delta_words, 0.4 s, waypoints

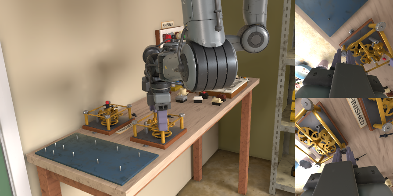R 9 382 1089, 0 100 0, -55 0 84, 19. L 29 382 910, 0 100 0, -7 0 100, 19. Base. Camera 455, -2 30 95, 100 6 0

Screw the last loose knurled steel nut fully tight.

R left 2 down 1 cw 54 close 19 L cw 53 close 19
